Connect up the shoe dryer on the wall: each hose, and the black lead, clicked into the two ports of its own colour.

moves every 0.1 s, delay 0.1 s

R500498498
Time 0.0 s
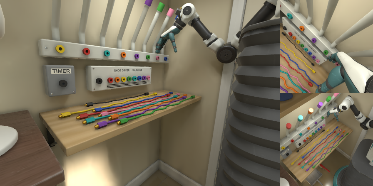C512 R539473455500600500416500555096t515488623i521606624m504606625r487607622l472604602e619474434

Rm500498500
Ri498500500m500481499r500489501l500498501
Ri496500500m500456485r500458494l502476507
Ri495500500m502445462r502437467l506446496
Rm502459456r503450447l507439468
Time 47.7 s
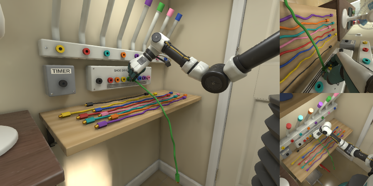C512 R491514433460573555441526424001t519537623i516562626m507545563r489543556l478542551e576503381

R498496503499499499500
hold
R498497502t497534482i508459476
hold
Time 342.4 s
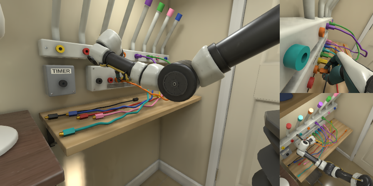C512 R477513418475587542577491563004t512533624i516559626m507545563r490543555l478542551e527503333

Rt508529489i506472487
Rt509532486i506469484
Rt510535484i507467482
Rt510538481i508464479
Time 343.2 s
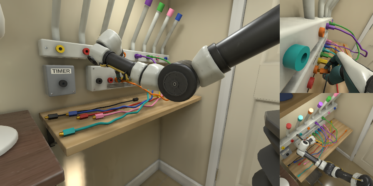C512 R477514417475587542577491564003t511533624i516558625m507545563r490543555l478542551e527503333

Rt510532486i506470485m500500499
R501497499t509524491i504478490r500501499l500500499
R499497501t509519494i503483493
R497498502
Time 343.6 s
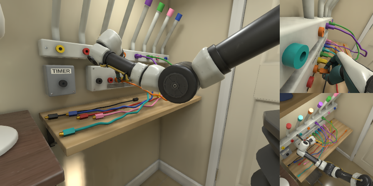C512 R477513418475587542577491564005t513532625i516559625m507545562r490544555l478542550e527503333

R497498502r500500501l501500501
Rt507522492i503480492
Rt508526490i504477490m500500501
Rt508529488i504473487
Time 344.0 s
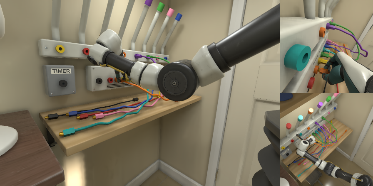C512 R477513418475587542577491564004t512532624i516558625m507545562r490544556l478542551e527502333

Rt509533485i506471485
Rt510537482i507466481
R498498500501503502500t511539481i508464480
R497498500502505502500t511538481
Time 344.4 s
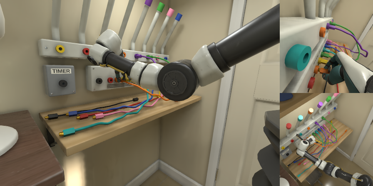C512 R477513418475587543578491562003t511533624i516558625m507545563r490544556l478542551e527502333

R496498500502505502500
R495498501501503502500
hold
hold
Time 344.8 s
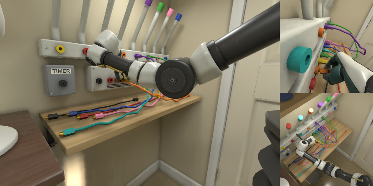C512 R476513418476586545581492559003t510534624i516559625m507545563r490544556l478542551e525501333

R497499500
R497499500501500500500
hold
hold
